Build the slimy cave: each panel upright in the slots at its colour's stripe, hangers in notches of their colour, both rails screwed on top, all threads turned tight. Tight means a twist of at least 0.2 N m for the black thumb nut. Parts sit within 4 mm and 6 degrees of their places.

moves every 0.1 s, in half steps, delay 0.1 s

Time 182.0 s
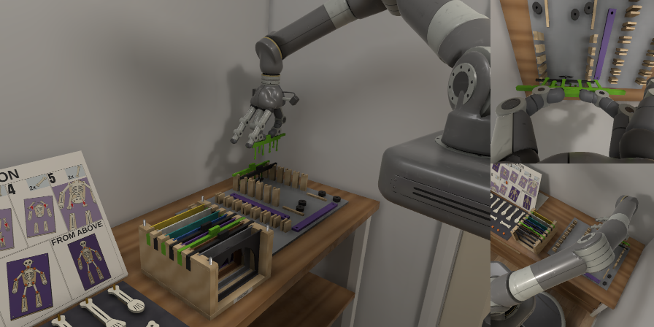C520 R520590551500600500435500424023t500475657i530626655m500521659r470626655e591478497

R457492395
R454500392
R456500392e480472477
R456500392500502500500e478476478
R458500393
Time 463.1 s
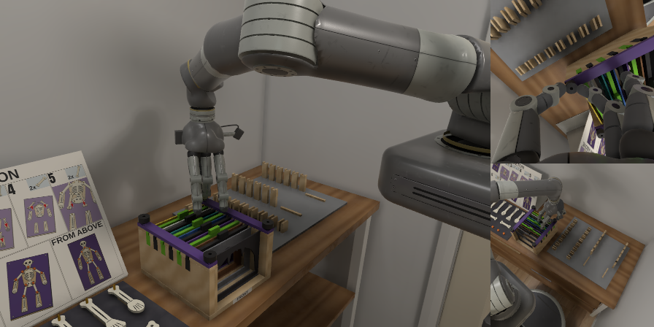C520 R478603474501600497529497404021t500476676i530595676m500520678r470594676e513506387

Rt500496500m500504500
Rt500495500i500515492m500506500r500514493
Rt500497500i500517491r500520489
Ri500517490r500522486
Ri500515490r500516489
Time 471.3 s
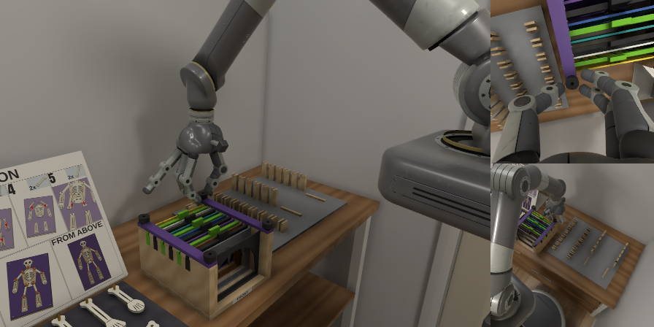C520 R476604477498600498418497443025t500475676i530523678m500523678r470625657e535463441

R498500499t500505500i500495500m500495500
Rt500505500i500495500m500495500
Rt500505500i500495500m500495500
Rt500501500i500495500m500495500
Rt500499500i500495500m500495500
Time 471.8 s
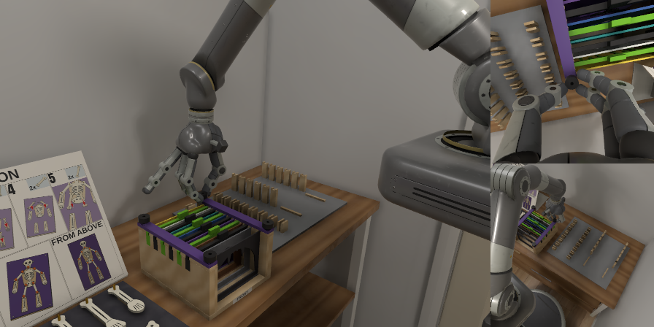C520 R476604477498600498418497443013t500480676i530515678m500516678r470625657e535463441

R501500498i500495500m500501500
Ri500495500m500501500
Ri500498500
Rt500511496i500493497m500491497r500497502
Rt500518493i500488494m500486495r500493506
Rt500514494i500491495m500489496r500493506
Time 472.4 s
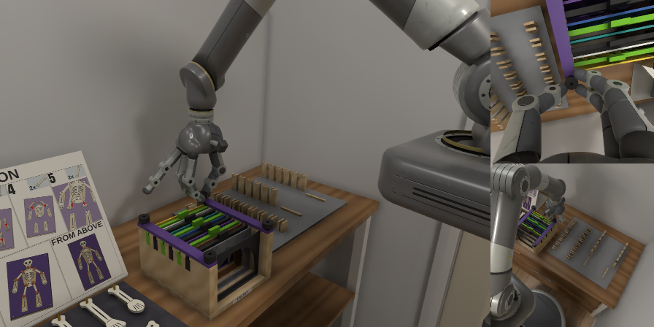C520 R476604477498600498418497443010t500481676i530511678m500514678r470621660e535463441

Rt500515494i500489495m500488496r500492506
Rt500517493i500487494m500486495r500492506
Rt500519491i500485493m500484493r500492506
R500498500500502500500t500523489i500482491m500481492r500492505
R502498501500512500500t500525487i500480490m500480490r500492505
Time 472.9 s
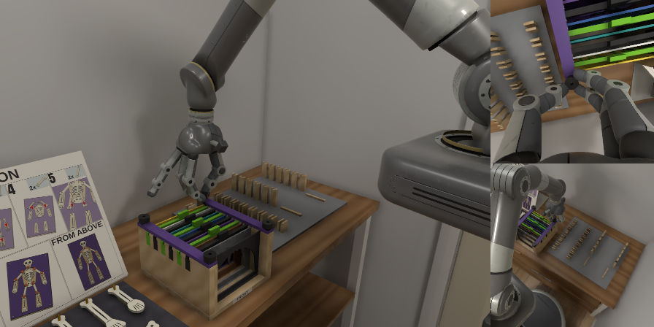C520 R476604477498600498417497444008t500482675i530511677m500513678r470610668e535463441

R504498501500524500500t500525488m500480491r500492505
R504498501500538500500r500492505e493498477
R506496500500550500500r500492504
R508496501500556500500
R509496499500556500500
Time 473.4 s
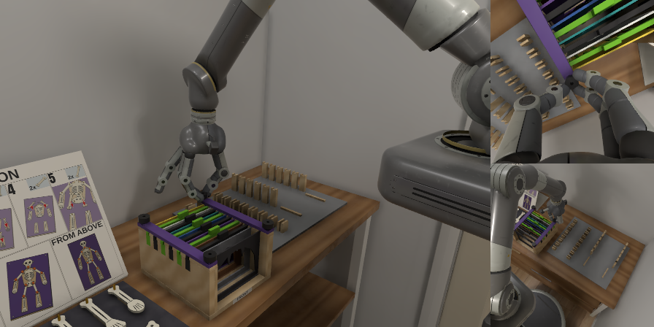C520 R477604478497600499402496478004t500484675i530509677m500511677r470598675e533463436

R507496498501556498500r500496501
R505496497501556498500
R505496497500548500500
R503496497500538500500
R501496496500522500500
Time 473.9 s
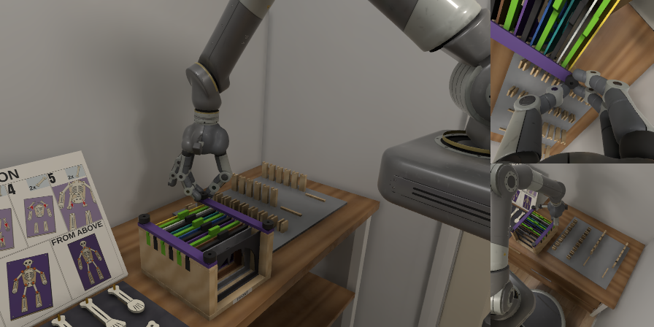C520 R479604478497600501403497524004t500484675i530509677m500511677r470594676e531464431

hold
hold
R499498497
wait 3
Rt500512495i500491496m500491496
Rt500499500i500499500m500499500
Rt500498500i500501500m500501500
Rt500498500i500503500m500503500
Rt500497500i500504500m500504500
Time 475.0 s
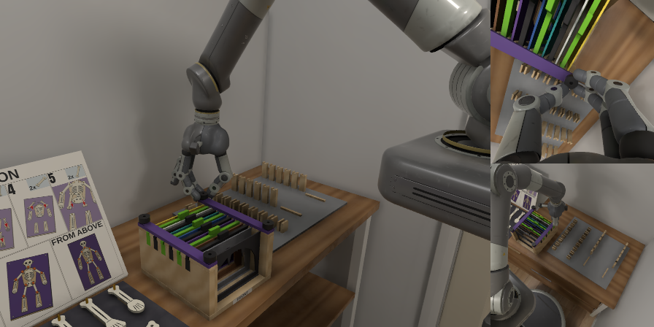C520 R479604478497600501403497525008t500481675i530510677m500512677r470594676e531464430

Rt500493500i500511500m500510500r500509496
Rt500491500i500513500r500519490
Rt500490500i500512500r500518490
Rt500495501i500505501m500504501r500516490
Rt500500501r500513490
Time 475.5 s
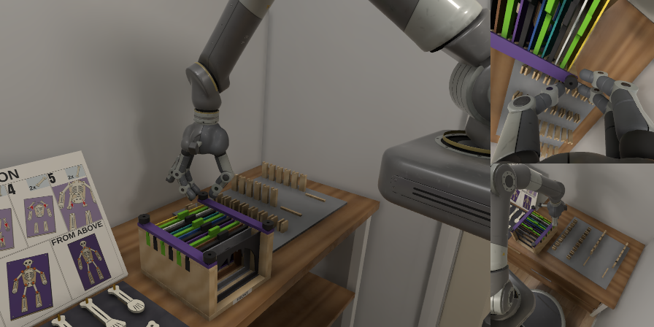C520 R479604477497600501403497526027t500472675i530524677m500522677r470611667e531464430

Rt500503501r500511492
Rt500503500i500499500r500508494
hold
Rr500501499
hold
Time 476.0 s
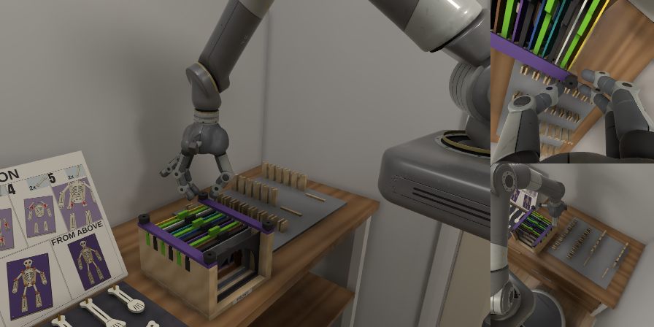C520 R479604477497600501404497526027t500474676i530524678m500523678r470623658e531464430

R500488500r500501499
R501470498r500502498
R491464489500504500500
R475470473500508500500
R456484449500512500500r500503497e486506455
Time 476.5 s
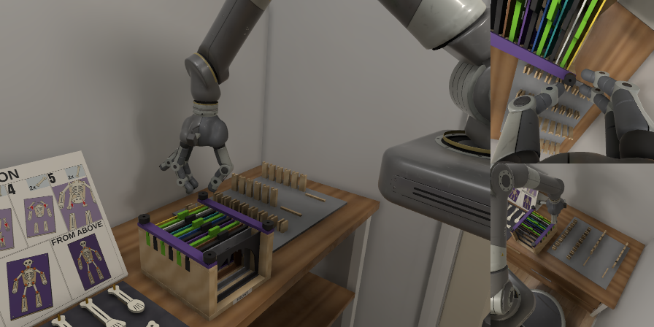C520 R476598475497600501404497529027t500474676i530524678m500523678r470622659e533461427

R438494428500516500500
R429500417500518500500
R428500414500518500500
R432500420500518500500
R438500428500518500500
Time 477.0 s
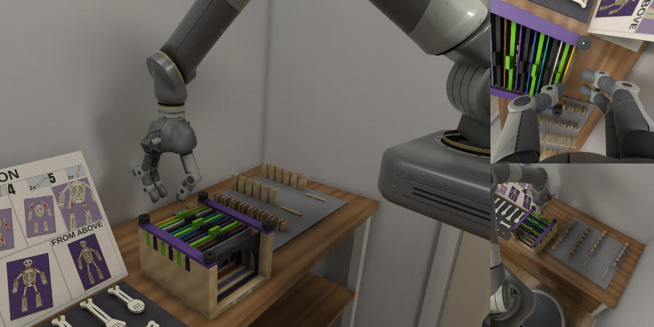C520 R458597453497600501410497544027t500474676i530524678m500523678r470622659e527467412

R452504444500514500500
R471506467
R488506485499502502500
hold
R500500500
